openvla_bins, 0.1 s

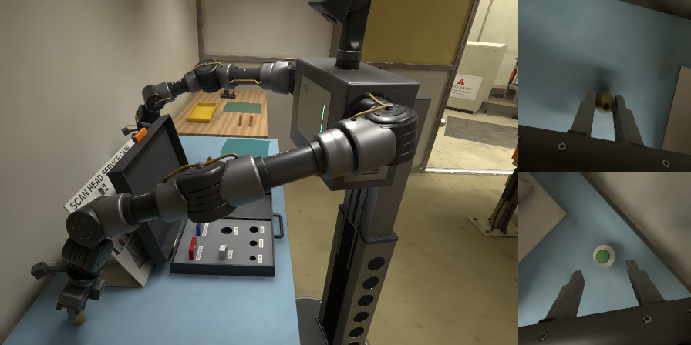R -488 -33 1299, -20 96 18, -86 -27 44, 56. L -433 331 745, -37 81 44, 1 -47 88, 23. Base. Camera 697, 3 -88 -47

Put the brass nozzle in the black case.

128 128 128 128 128 128 129 130 123 125 128 128 128 0 128 128 128
